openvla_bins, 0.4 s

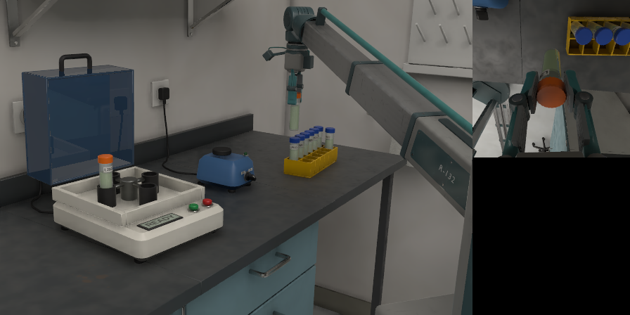R 172 -174 1709, -2 96 26, 44 -22 87, 30. Base. Camera 527, 2 -96 -26

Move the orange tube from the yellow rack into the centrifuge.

73 142 76 129 114 124 0 128 128 128
